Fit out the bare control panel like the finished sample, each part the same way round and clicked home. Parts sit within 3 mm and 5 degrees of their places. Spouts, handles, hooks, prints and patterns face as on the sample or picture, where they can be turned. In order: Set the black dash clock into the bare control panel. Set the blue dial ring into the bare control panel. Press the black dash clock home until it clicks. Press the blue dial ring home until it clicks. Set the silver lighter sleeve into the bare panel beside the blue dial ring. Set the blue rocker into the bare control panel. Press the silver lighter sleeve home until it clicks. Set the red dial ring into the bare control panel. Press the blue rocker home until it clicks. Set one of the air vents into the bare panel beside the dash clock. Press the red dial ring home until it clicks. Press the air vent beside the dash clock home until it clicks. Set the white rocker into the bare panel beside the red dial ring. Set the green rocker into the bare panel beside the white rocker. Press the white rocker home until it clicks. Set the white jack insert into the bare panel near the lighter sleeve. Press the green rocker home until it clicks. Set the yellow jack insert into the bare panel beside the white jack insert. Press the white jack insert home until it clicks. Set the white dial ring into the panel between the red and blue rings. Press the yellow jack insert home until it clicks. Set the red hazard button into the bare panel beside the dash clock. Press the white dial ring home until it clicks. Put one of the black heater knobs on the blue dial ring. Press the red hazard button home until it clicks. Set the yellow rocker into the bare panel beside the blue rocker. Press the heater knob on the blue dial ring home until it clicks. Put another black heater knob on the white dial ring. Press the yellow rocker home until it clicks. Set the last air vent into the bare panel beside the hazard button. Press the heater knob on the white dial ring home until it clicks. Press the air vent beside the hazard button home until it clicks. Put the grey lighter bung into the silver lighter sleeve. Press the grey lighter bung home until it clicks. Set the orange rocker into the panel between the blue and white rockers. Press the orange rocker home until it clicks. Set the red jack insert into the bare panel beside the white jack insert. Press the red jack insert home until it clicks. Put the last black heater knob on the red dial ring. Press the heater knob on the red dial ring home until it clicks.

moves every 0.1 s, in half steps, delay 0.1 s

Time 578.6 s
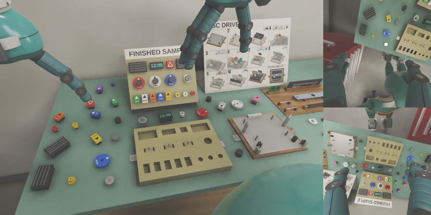C542 R533540341499600500410499457126t500425646i512574647m488574647e599510357 L453551308500600500590500544126t500575645i512426647m488426647e427528248

hold
B499503495
B498509483
B496517467
B495525454
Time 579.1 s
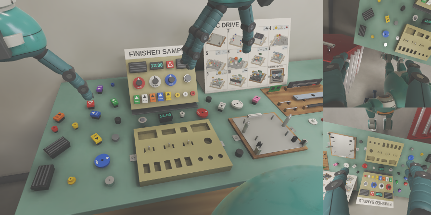C542 R534540340499600500408499460126t500425646i512574647m488574647e600510355 L453551310500600500591500541126t500575645i512426647m488426647e426528250

B494529446
B494530445
B494527449
B495522459
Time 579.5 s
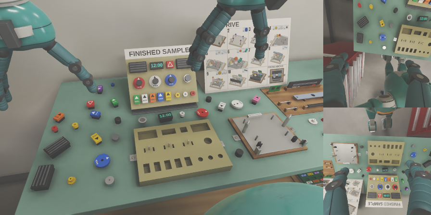C542 R538540336499600500403499475126t500425646i512574647m488574647e606510341 L453551319500600500597500526126t500575645i512426647m488426647e417528263

B497514474
B499505490
hold
hold
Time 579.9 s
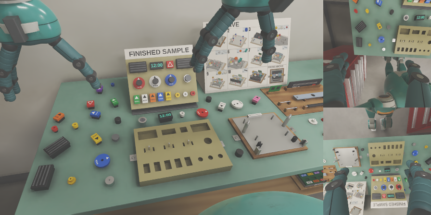C542 R539540334499600500402499481126t500425646i512574647m488574647e608510333 L453551323500600500598500520126t500575645i512426647m488426647e413528271

hold
hold
hold
hold
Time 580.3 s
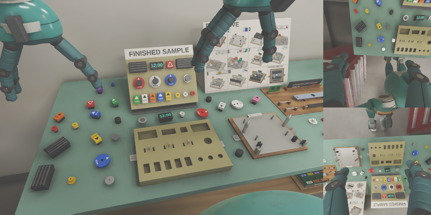C542 R539540334499600500402499481126t500425646i512574647m488574647e608510333 L453551323500600500598500520126t500575645i512426647m488426647e414528271

R500502502t500501500i500499500m500499500 L502502500t500499500i500501500m500501500
R492514513t500509500i500491500m500491500 L502510502t500491500i500509500m500509500
R481530525500498500500t500512500i500488500m500488500 L502520502t500488500i500512500m500512500
R468548541t500511500i500489500m500489500 L503532507t500489500i500511500m500511500e491518502
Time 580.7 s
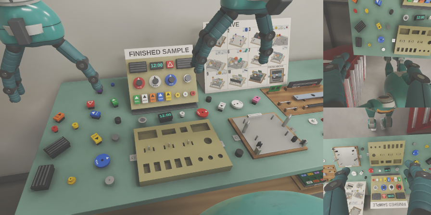C542 R538542336499600500402499481120t500430646i512568647m488568647e608511334 L454552323500600500598500520121t500570646i512432647m488432647e414528271

R460562552500496500500t500508499i500490499m500490499 L505542507t500492500i500511500m500511500
R457568559t500507500i500489500m500489500 L506550509500498500500t500493500i500511500m500511500
R457568559500496500500t500506500i500489500m500489500e465530526 L508554510t500494500i500511500m500511500
R457570559500496500500t500506500i500488500m500488500e461530523 L508560510t500494500i500511500m500511500
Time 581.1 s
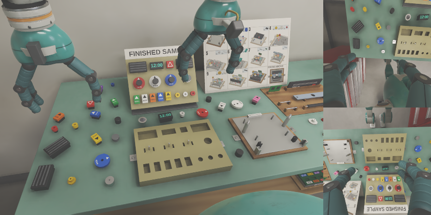C542 R530555347500600499402500479095t500442646i512554647m488554647e601517339 L455562325500600500598500520096t500558646i512446647m488446647e412531271

R457570559502496500500t500507500i500489500m500489500 L508562510t500494500i500511500m500511500
R457570559502496500500t500508500i500496500m500496500 L508560512t500493500i500511500m500511500
R455570559500496500500t500508500i500495500m500495500 L508560510500498498500t500492500i500510500m500510500
R455570559500496500500t500509500 L508560510t500491500i500505500m500505500
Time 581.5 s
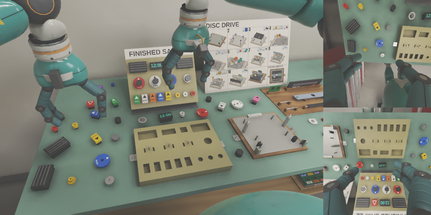C542 R520571360500600500403500476077t500450646i512544647m488544647e593525345 L457575327500600500598500521076t500551646i512458647m488458647e411535272

R457570557t500501500e453538514 L506558509t500491500i500504500m500504500
R462570552502498502500t500517498i500484498m500484498 L506556509t500491500
R467572545502498502500t500502500i500499500m500499500 L507554507t500498499i500505499m500505499
R476572532t500505500i500498500m500498500 L505552505t500483497i500516497m500516497
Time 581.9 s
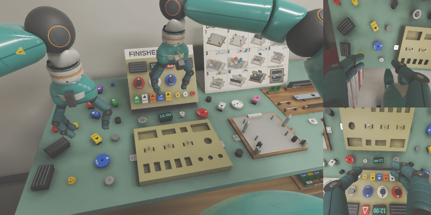C542 R512586372500600499403500474057t500461645i512535646m488535646e582534348 L458587329500600500598500521061t500541646i512463647m488463647e410537273

R482570523500498500500t500496500i500507500m500507500 L503548505502498500500t500495499i500504499m500504499
R489566514i500504500m500504500e490530508 L504546503t500499501i500496501m500496501e501504504
R495564507e495524507 L504544503t500505501
R498560502 L502542502500500500500
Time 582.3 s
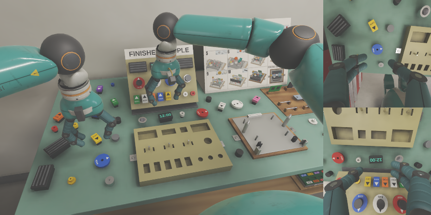C542 R508601377500600499404500473063t500459645i512540646m488540646e577543350 L459598330500600500597500522051t500535645i512467646m488467646e409540274

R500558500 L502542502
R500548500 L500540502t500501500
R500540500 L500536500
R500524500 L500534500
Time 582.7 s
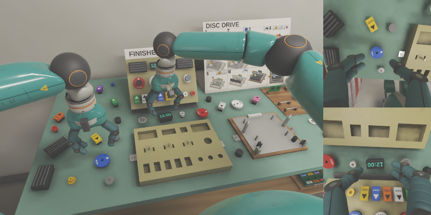C542 R508612377500600500404500473064t500459645i512540647m488540647e578548352 L459607330500600500597500522056t500537645i512464647m488464647e409541276

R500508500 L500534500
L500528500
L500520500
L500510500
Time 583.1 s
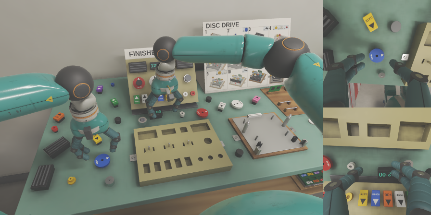C542 R508614377500600500404500473064t500459645i512540647m488540647e578550353 L459613330500600500597500522056t500537646i512464647m488464647e409543277

hold
L500500500
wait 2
R484488511
R466480520502502500500
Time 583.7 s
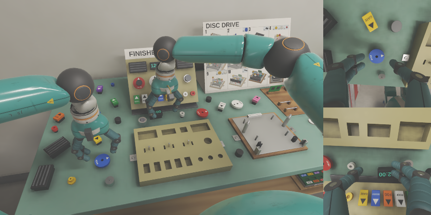C542 R508614377500600500404500473064t500459645i512540647m488540647e578550353 L460614330500600500597500522056t500537646i512464647m488464647e408544277

R459496523
R466516520500502500500
R481524513
R493520505
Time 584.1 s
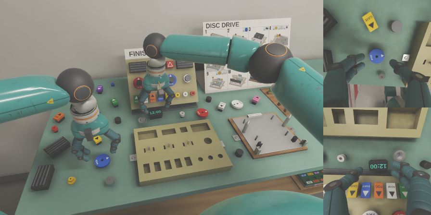C542 R500614382500600500403500474064t500459645i512540647m488540647e568552350 L460614330500600500597500522056t500537646i512464647m488464647e409544277

R500520500
R500524498t500504500i500496500m500496500
R500522500t500505500i500495500m500495500
R498514500t500505500i500495500m500495500
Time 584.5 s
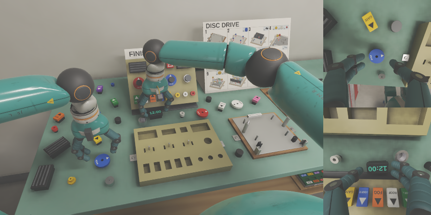C542 R500619382500600500403500474061t500460645i512538646m488539647e567555350 L460614330500600500597500522056t500537646i512464647m488464647e409544277

R498508500t500505500i500495500m500495500
Rt500505500i500495500m500495500
Rt500505500i500495500m500495500
Rt500501500i500495500m500495500
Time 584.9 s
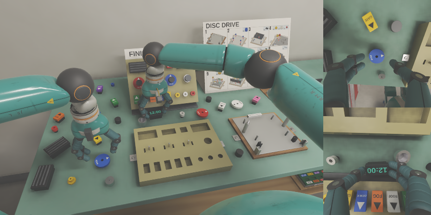C542 R500620382500600500403500474050t500466645i512533647m488533647e567556350 L460614330500600500597500522056t500537646i512464647m488464647e409544277

Rt500502500i500499500m500499500
Rt500506499i500497499m500497499
R502496500t500511498i500494499m500494499
R503472496t500511498i500493499m500493499e504476499
R506448487500502500500t500511498i500492499m500492499
R518438459500504500500i500491499
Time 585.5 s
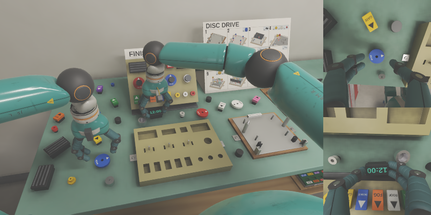C542 R500618382500600500403500474048t500467645i512532647m488532647e567555350 L460614330500600500597500522056t500537646i512464647m488464647e408544277

R530446428498506500500
R539468410498506500500i500491498e566456506
R542492404498506500500e558466505
R535510419498506500500e544482504
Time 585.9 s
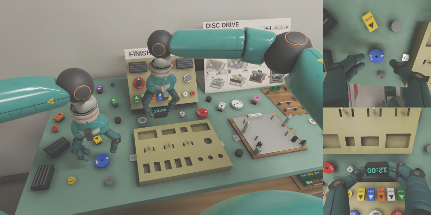C542 R505607368500600500403500478047t500467645i512532647m488532647e578545351 L460614330500600500597500522056t500537646i512464647m488464647e408544277

R523518443498506500500e526494503
R511514472
hold
hold
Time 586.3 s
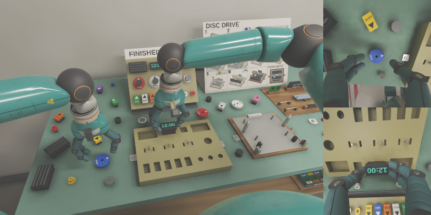C542 R511610355500600499402500481047t500467645i512532647m488532647e584542352 L460614330500600500597500522056t500537646i512464647m488464647e408544277

hold
hold
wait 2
R500502500 L500502500
R502506502502500502500 L500506498
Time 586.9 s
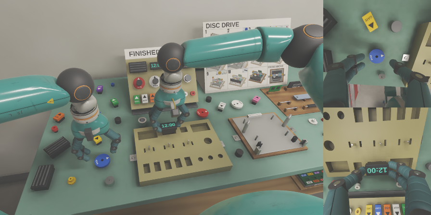C542 R511610356500600499402500481047t500467645i512532647m488532647e584542352 L460614330500600500597500522056t500537646i512464647m488464647e408544277

R503510505504498503500 L500508498
R503510507504498501500 L500508498
R501508504 L500510498
R500508502502500500500 L500512498
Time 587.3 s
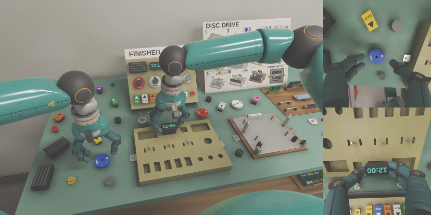C542 R511612356499600501402499481047t500467645i512532647m488532647e585543352 L460616330500600500597500522056t500537646i512464647m488464647e408544277

R500508500 L502512500
R502506500 L502512500
R502506500 L500512500
R500506500 L500510500
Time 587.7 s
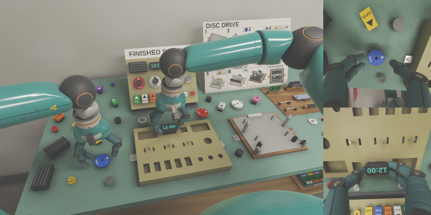C542 R511613357499600502402499481047t500467645i512532647m488532647e585544352 L460618329500600500597500522056t500537646i512464647m488464647e408545278

R500508500 L500510500
R500508500 L500512500
R500508500 L500512500
R500506500t500506499i500495499m500495499 L500512500t500495500i500505500m500505500
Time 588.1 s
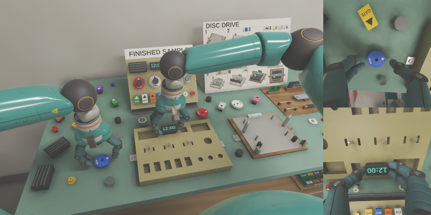C542 R511615357499600502402499481047t500467645i512532647m488532647e585545353 L460621329500600500597500522056t500537646i512464647m488464647e408546278

R500504500t500501500i500499500m500499500 L500512500
Rt500499500i500501500m500501500 L500512500t500495500i500505500m500505500
Rt500498500i500503500m500503500 L500508500t500495500i500506500m500506500
R500500500t500497500i500504500m500504500 L500504500t500495500i500506500m500506500
